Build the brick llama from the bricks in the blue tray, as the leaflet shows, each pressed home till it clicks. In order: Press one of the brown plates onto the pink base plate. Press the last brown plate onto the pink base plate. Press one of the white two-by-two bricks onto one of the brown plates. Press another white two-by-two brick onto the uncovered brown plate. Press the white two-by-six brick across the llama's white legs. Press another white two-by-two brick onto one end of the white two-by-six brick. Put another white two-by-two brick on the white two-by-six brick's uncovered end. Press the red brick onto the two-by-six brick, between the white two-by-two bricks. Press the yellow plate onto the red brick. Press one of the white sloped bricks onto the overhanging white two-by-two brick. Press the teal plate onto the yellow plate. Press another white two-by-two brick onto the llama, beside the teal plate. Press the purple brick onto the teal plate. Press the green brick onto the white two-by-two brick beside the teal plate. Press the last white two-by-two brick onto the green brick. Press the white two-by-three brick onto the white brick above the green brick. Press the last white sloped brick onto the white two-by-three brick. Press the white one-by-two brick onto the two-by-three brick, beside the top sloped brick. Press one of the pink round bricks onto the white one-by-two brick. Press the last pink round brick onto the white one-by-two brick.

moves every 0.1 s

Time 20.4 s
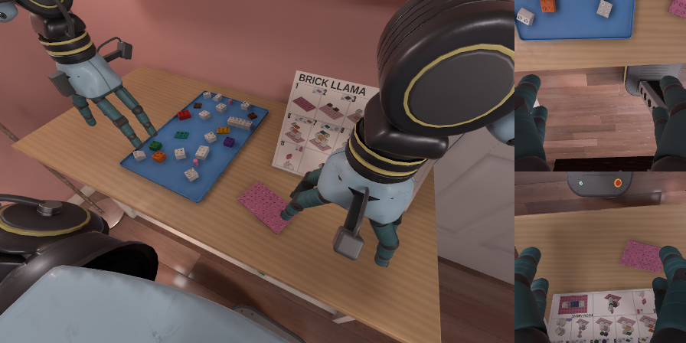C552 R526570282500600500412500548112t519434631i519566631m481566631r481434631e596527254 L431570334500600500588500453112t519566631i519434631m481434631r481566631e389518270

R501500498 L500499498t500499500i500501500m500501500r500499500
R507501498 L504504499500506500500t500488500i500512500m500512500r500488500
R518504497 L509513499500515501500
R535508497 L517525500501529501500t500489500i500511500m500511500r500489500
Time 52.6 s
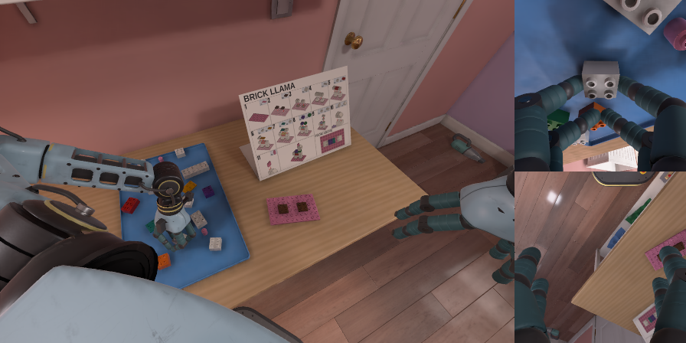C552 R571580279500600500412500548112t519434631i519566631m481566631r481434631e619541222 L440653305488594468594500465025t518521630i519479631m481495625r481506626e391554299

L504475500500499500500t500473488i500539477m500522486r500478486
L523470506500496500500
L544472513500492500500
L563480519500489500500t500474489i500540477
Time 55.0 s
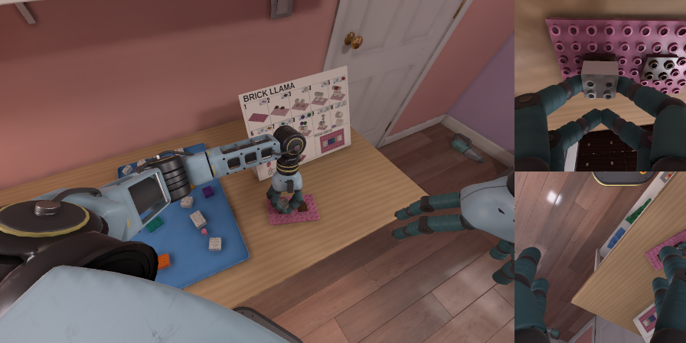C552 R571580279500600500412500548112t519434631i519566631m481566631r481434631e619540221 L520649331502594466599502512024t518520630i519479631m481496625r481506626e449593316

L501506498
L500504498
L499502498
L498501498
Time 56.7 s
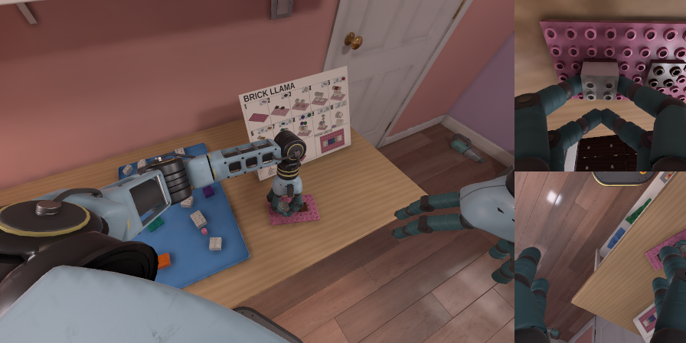C552 R571580279500600500412500548112t519434631i519566631m481566631r481434631e619541222 L520652331502595468599502512024t518520630i519479630m481496625r481506626e450594316

L500492500
L500491500
L498493500
L497496500
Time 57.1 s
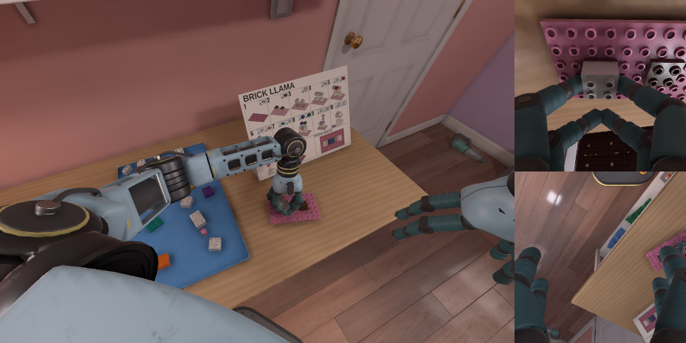C552 R571580279500600500412500548112t519434631i519566631m481566631r481434631e619540221 L520649331502594467599502512025t518520630i519479630m481496625r481506626e449593316

L498500500
L499502500
L500502499
L501502498
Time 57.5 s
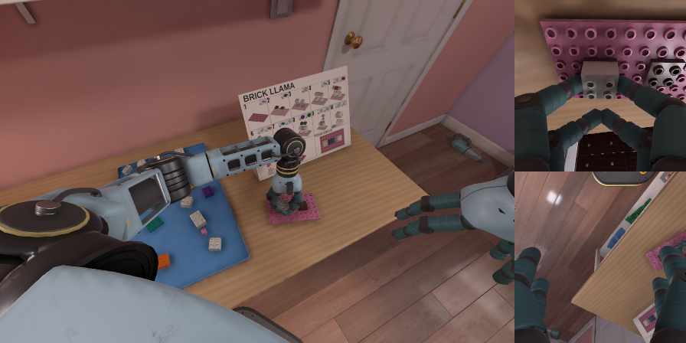C552 R571580279500600500412500548112t519434631i519566631m481566631r481434631e619540221 L520650331502594467599502512025t518520630i519479630m481496625r481506626e449593316

L499501498
L498501498
L499500498
hold
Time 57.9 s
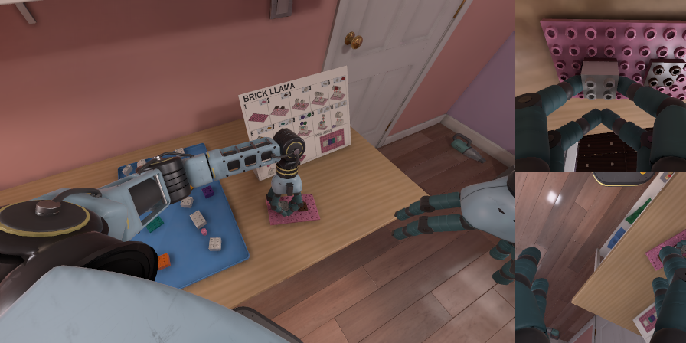C552 R571580279500600500412500548112t519434631i519566631m481566631r481434631e619540221 L520651330502594467599502512025t518520630i519479630m481496625r481506626e449593316

L500500498
L498501499
L498503499
L499505499
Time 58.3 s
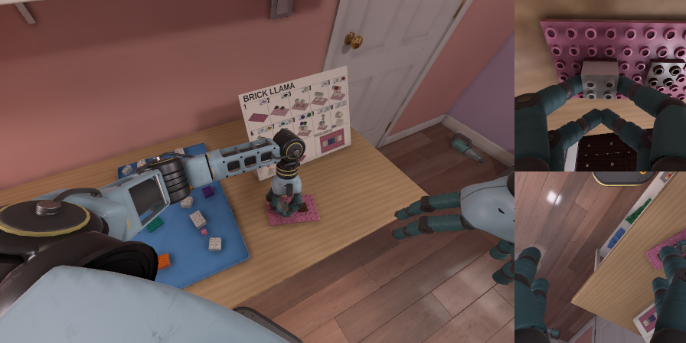C552 R571580279500600500412500548112t519434631i519566631m481566631r481434631e619540221 L519651330502594467599502512025t518520630i519479630m481496625r481506626e449594316

L500507498
L500508497
L500508497
hold
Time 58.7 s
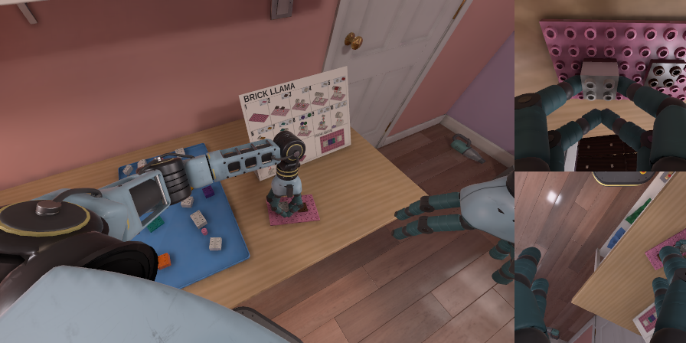C552 R571580279500600500412500548112t519434631i519566631m481566631r481434631e619541222 L520652331503595467599502512024t518520630i519479630m481496625r481506626e450594316

hold
L500504498t500480492i500531485m500517490r500483490
L499500499500500500500t500493498i500511497m500506497r500494497
Lt500501500i500499500m500499500r500501500
L499498498t500503500i500497500m500497500r500503500
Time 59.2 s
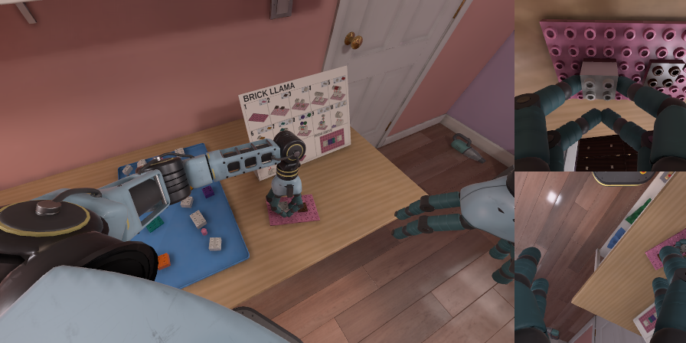C552 R571580279500600500412500548112t519434631i519566631m481566631r481434631e619541221 L520652330502595468599502513028t518521630i519477631m481494626r481508626e449594316

L497488497t500505500i500496500m500495500r500505500
L492477494t500510501i500491500m500483503r500515503
L473473484500502499500t501509501i500493500m500481504r500517504e469499499
L452477473499503499500t501504501i500497500m500483504r500516504
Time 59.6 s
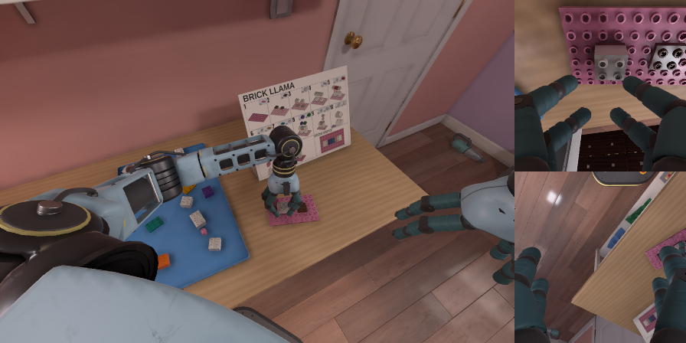C552 R571580279500600500412500548112t519434631i519566631m481566631r481434631e618540221 L515645327503595468599501512044t518530631i519470631m481480629r481521629e444593316

L435485463499504500500m500489502
L428490459498505500500m500494501r500506501
L426493457498505500500m500496501
L426495457497506500500
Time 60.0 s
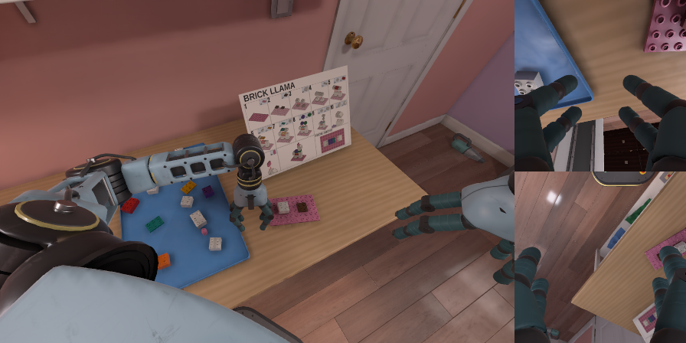C552 R571580279500600500412500548112t519434631i519566631m481566631r481434631e619540221 L492641314502595468600500507043t519530631i519470631m481472630r481528631e420589311

L428496458498505500500
L434498461498505501500
L450504470498504501500
L467510480
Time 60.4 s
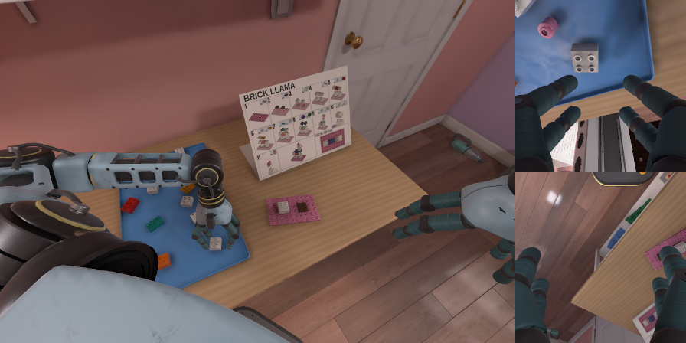C552 R571580279500600500412500548112t519434631i519566631m481566631r481434631e619540222 L472641302501594467600500502043t519530631i519470631m481471631r481529631e400574304

L483509489
hold
L497501498
hold
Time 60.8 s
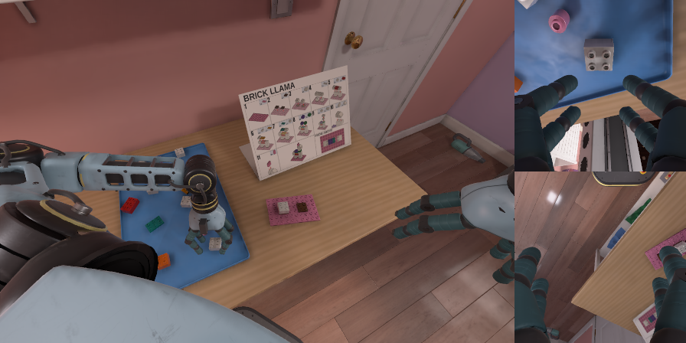C552 R571580279500600500412500548112t519434631i519566631m481566631r481434631e619540222 L468643301500594466600500501043t519530631i519470631m481471631r481529631e397570302

L499500499
hold
L500505500
L499514501500499500500
L499521502
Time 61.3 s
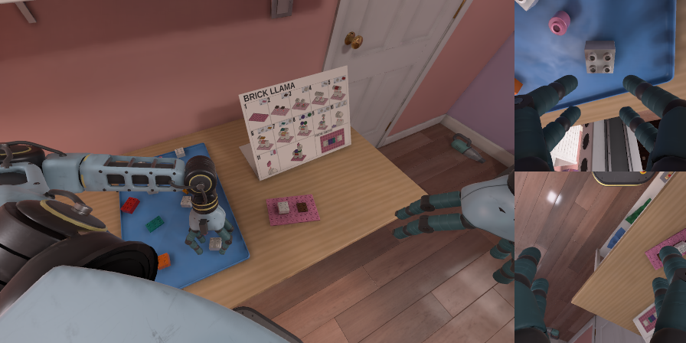C552 R571580279500600500412500548112t519434631i519566631m481566631r481434631e619540222 L468645301500594466600500501043t519530631i519470631m481471631r481529631e397571302

L499523501
L499519500
L500513499
L500508500t500489500i500511500m500511500r500490500
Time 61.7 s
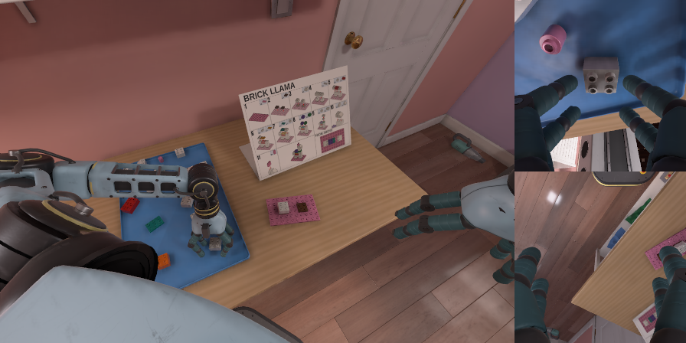C552 R571580279500600500412500548112t519434631i519566631m481566631r481434631e619540222 L468652301500594466600500502043t519530631i519470631m481471631r481529631e398575302

Lt500493498i500510498m500510498r500491498
L500501499t500496500i500503500m500503500r500497500
Lt500498500i500501500m500504500r500496500
Lt500501501i500498501
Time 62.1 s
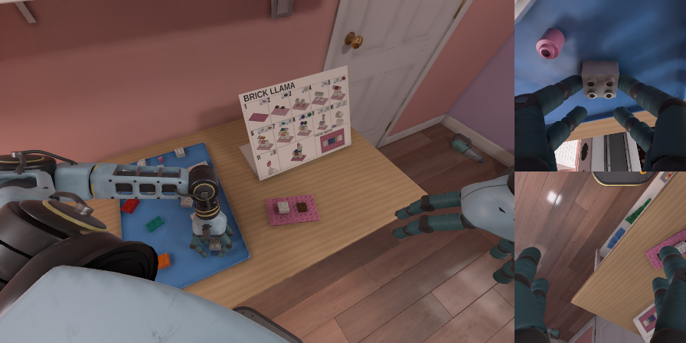C552 R571580279500600500412500548112t519434631i519566631m481566631r481434631e619540222 L468653302500594466600500502031t519523631i519476630m481478630r481522630e399575302

Lr500497501
Lt500495498i500507498m500506498r500494498
Lt500483494i500524491m500521491r500479491
Lt500474489i500537482m500533482r500467482
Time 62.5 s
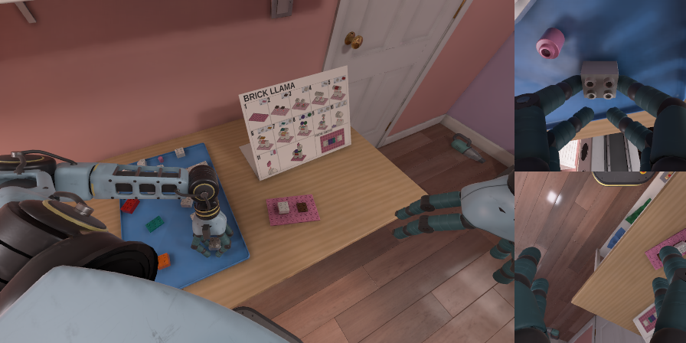C552 R571580279500600500412500548112t519434631i519566631m481566631r481434631e619540222 L468653302500594466600500502027t519521630i519478630m481486629r481515629e399575302

Lt500475489i500537480m500531482r500470482
L500492499t500474488i500539478m500522486r500478486
L500479499
L514470505502491501500
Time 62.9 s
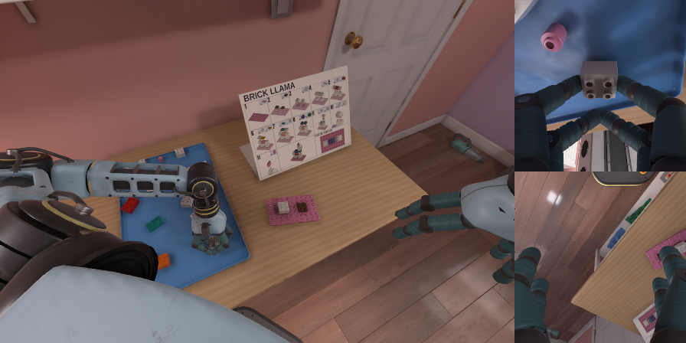C552 R571580279500600500412500548112t519434631i519566631m481566631r481434631e619540222 L468649302500594466600500502025t519519630i519478630m481495625r481505625e398574302

L538470515505474502500i500539478
L562478525507459503500
L577487533507449503500
L583493536506445502500
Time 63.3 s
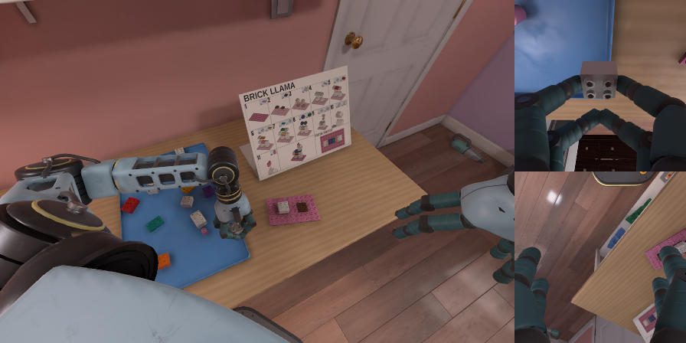C552 R571580279500600500412500548112t519434631i519566631m481566631r481434631e619540222 L489642311510596476588502547025t519519630i519478630m481495625r481505625e406583305

L584496538505443500500
L584496539504443498500
L582496540503443496500
L580497540501443493500
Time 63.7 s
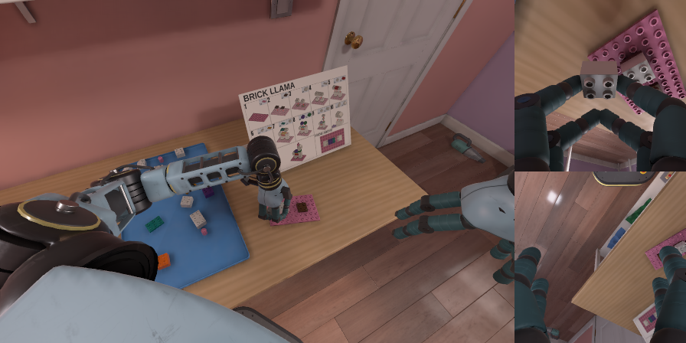C552 R571580279500600500412500548112t519434631i519566631m481566631r481434631e619540221 L517641325523597490540500592025t519519630i519478630m481495625r481505625e428596309

L576498539500445491500
L562503533499454491500
L542511522499468493500
L522514512500482495500
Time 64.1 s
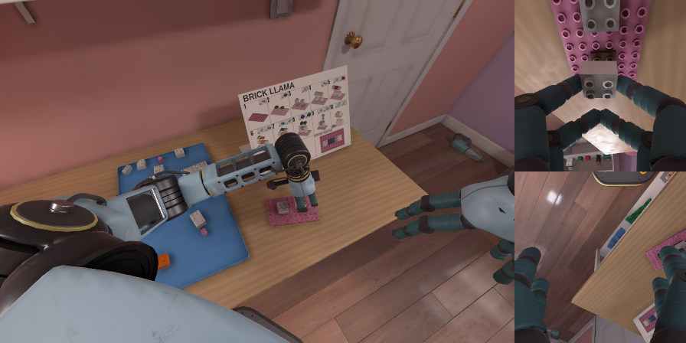C552 R571580279500600500412500548112t519434631i519566631m481566631r481434631e618540221 L537643336532595502492501600025t519519630i519478630m481495625r481505625e446601309

L508511504
hold
hold
hold
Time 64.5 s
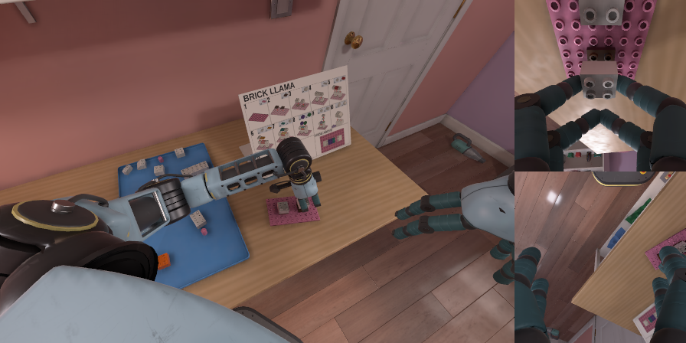C552 R571580279500600500412500548112t519434631i519566631m481566631r481434631e619540221 L538645336534594504488500599025t519519630i519478630m481495625r481505625e448602308

hold
L499506500
L499511501
L499513500
L500511500
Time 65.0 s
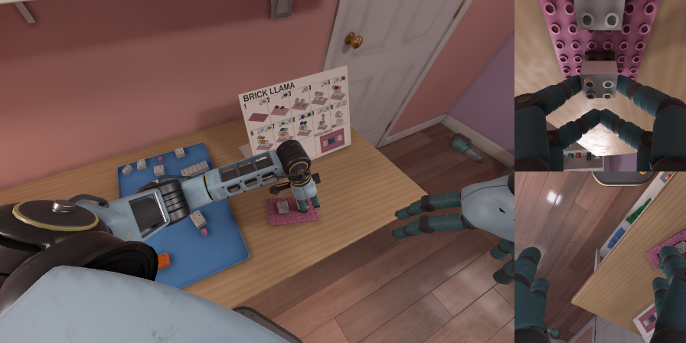C552 R571580279500600500412500548112t519434631i519566631m481566631r481434631e619540221 L538647337534594504488500599025t519519630i519478630m481495625r481505625e448603307

L500507500
L501504501
L501501499
hold
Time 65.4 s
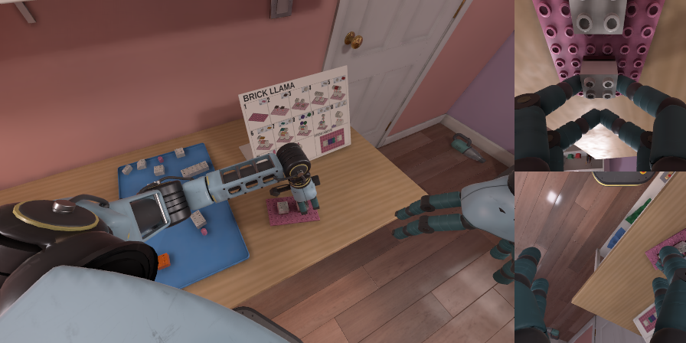C552 R571580279500600500412500548112t519434631i519566631m481566631r481434631e619540221 L539650337534594504488500599025t519519630i519478630m481495625r481505625e449603307

L500500499
L500501500
hold
L500501499
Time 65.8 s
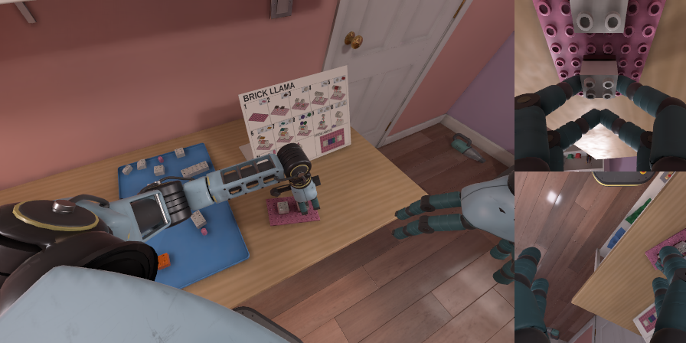C552 R571580279500600500412500548112t519434631i519566631m481566631r481434631e619540222 L539650337534594504488500599025t519519630i519478630m481495625r481505625e449603307

L500503499
L500506499
L500509499
L501511499
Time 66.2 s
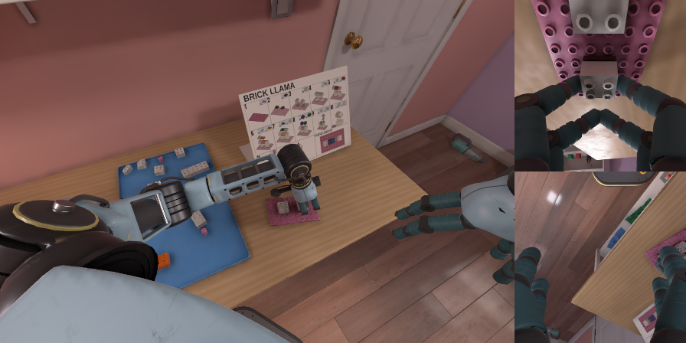C552 R571580279500600500412500548112t519434631i519566631m481566631r481434631e619540222 L539651337534594504488500599024t519519630i519478630m481495625r481505625e449603307

L501510500
hold
hold
hold
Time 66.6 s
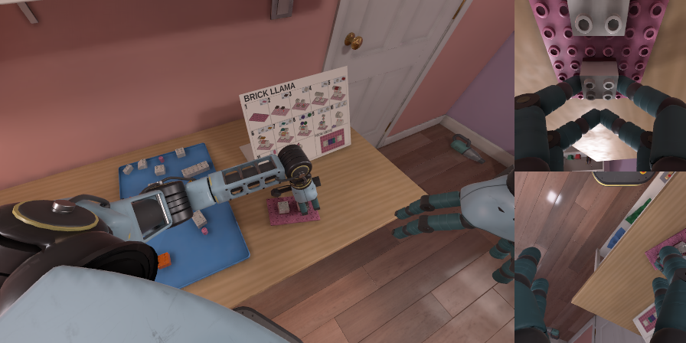C552 R571580279500600500412500548112t519434631i519566631m481566631r481434631e619541222 L540652338534594504488500599024t519519630i519479630m481495625r481505625e450603308

L500504499t500486495i500521492m500512494r500489494
L499500499t500501500i500501500m500501500r500500499
Lt500502500i500498500m500498500r500502500
L499498499t500504500i500496500m500496500r500504500
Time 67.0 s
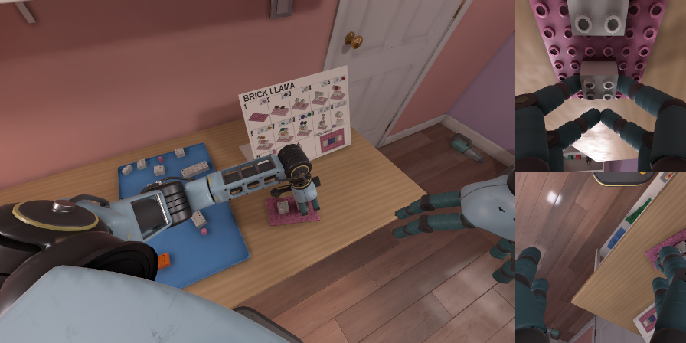C552 R571580279500600500412500548112t519434631i519566631m481566631r481434631e619540222 L539651337534594504488500599029t519522630i519476630m481493626r481508626e449603307

L497488499t500508500i500492500m500485502r500513502
L490476501501499500500t500510501i500490501m500482504r500517504e493498502
L469474506501496499500t500505501i500495501m500483504r500517504
L446479512501493498500i500500501m500488503r500512503
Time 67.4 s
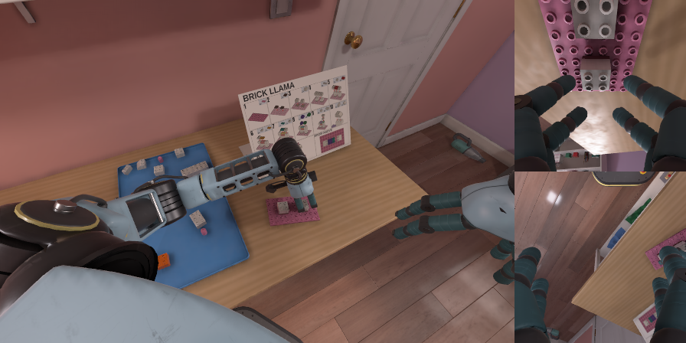C552 R571580279500600500412500548112t519434631i519566631m481566631r481434631e619540221 L535646337534594505486499599045t519530630i519468631m481478629r481521629e446603307

L427487518501491498500r500507502
L419492520501491498500i500502500m500496501r500504501
L417495522501491498500
L418496523501491498500
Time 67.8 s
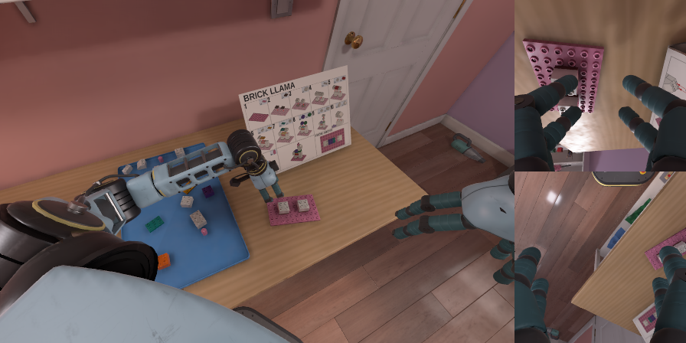C552 R571580279500600500412500548112t519434631i519566631m481566631r481434631e619540221 L507642345536592511474498597042t519529631i519471631m481472631r481528631e423598304

L419496526501490497500m500499500r500501500
L420496529501490497500m500499500
L421496533501490497500
L422496536501490498500e462458487
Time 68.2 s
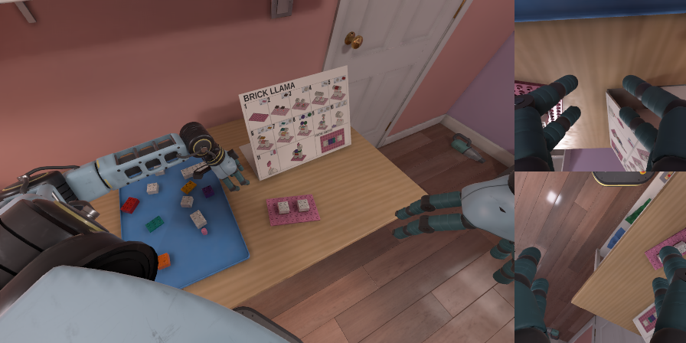C552 R571580279500600500412500548112t519434631i519566631m481566631r481434631e619540221 L483641354538591516464499593042t519529631i519471631m481471631r481529631e402585298

L424495539501490497500e471462489
L425495540501490497500e479470491
L428497540501490497500
L434499537501491498500
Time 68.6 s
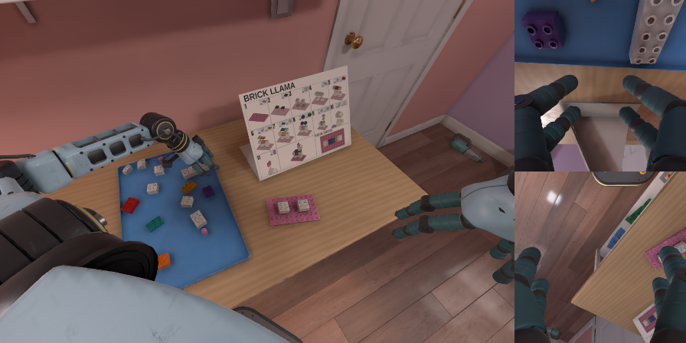C552 R571580279500600500412500548112t519434631i519566631m481566631r481434631e619540221 L455640370540589522453500588042t519529631i519471631m481471631r481529631e393574295

L450505528501493498500
L468510518
L484510508
L494506502
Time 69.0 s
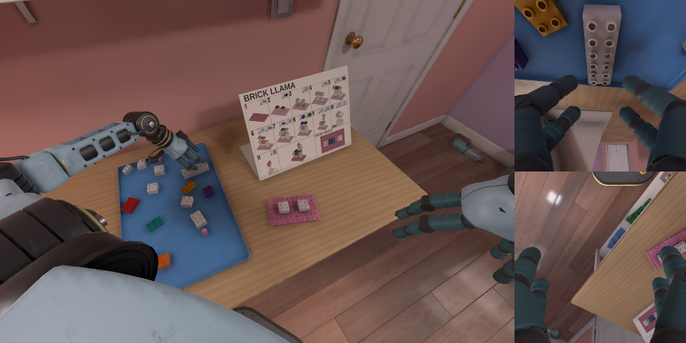C552 R571580279500600500412500548112t519434631i519566631m481566631r481434631e619540221 L444642376541588524449501586042t519529631i519471631m481471631r481529631e394575294

hold
hold
hold
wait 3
L500498498
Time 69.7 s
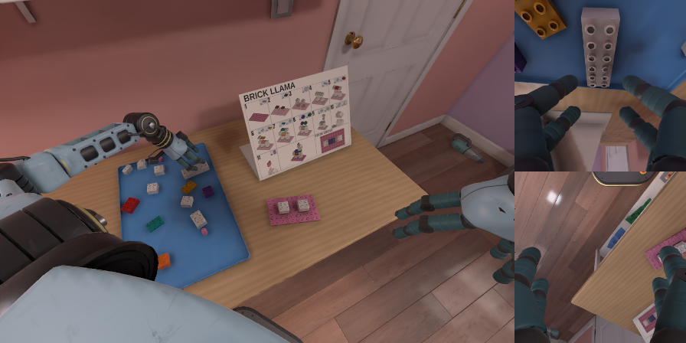C552 R571580279500600500412500548112t519434631i519566631m481566631r481434631e619540221 L444643376540588524449500586042t519529631i519471631m481471631r481529631e394575294

hold
L500498498500499500500
hold
hold
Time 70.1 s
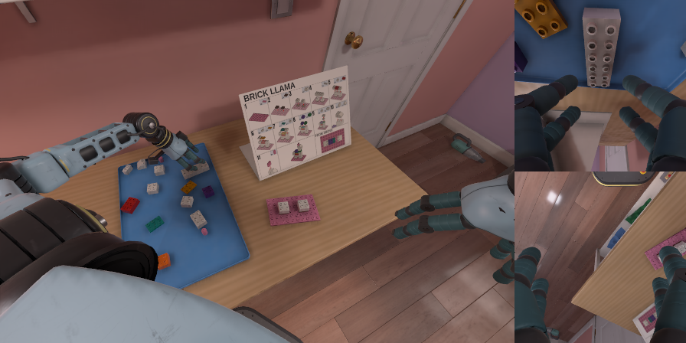C552 R571580279500600500412500548112t519434631i519566631m481566631r481434631e619540221 L444643376540588524448500585042t519529631i519471631m481471631r481529631e393575294

hold
L501508499501502500500
L503517499501503500500
L503523499500503500500
L502521499
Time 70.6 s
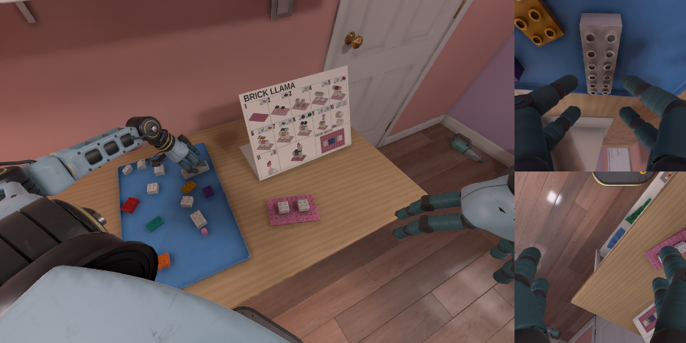C552 R571580279500600500412500548112t519434631i519566631m481566631r481434631e619540222 L444646376541588524450500586042t519529631i519471631m481471631r481529631e395578294

L501516499
L500510498t500495500i500506500m500506500r500495500
L500505498t500498500i500504500m500504500r500497500
Lt500489498i500517496m500517496r500483497
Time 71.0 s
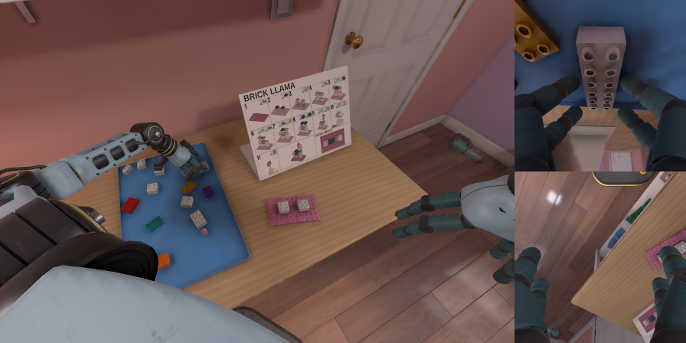C552 R571580279500600500412500548112t519434631i519566631m481566631r481434631e619540221 L445652376541588523451500587036t519526631i519474631m481474631r481526631e397581294

Lt500496500i500505500m500505500r500496500
Lt500496501i500504501m500504501r500497501
Lt500498500i500505499m500502500r500498500
Lt500487496i500522492m500519493r500481493
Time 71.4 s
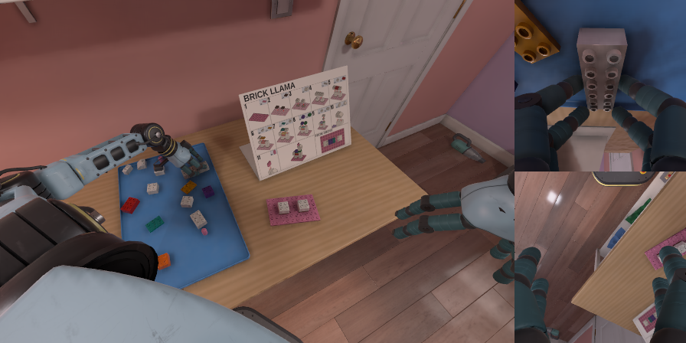C552 R571580279500600500412500548112t519434631i519566631m481566631r481434631e619540221 L445652376541588523450500587029t519523631i519478631m481481631r481520631e397581294

Lt500478490i500535482m500532483r500467483
L500497499t500475489i500537479m500531481r500468481
L500486499t500473488i500540477m500523485r500476485
L503473498i500540476
